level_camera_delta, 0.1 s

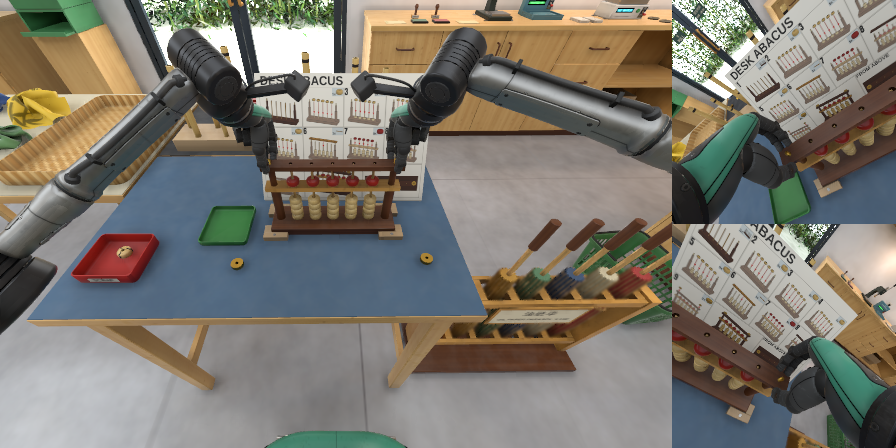R 120 297 444, 0 100 0, 0 0 100, 23, tips 14 26 124, 23 64 125, 6 64 125, -10 43 55, -22 42 51. L -136 296 439, 0 100 -1, 1 -1 -100, 23, tips 15 -27 124, 24 -66 125, 6 -66 125, -10 -43 56, -22 -42 51. Base. Camera 475, 0 74 68, 100 0 0

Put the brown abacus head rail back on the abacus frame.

R500501500500500500485t500515496i499493498m500494498r500499500l501500500 L500503500500500500485t501486496i499508498m500506498r500500500l500500500 B500500500
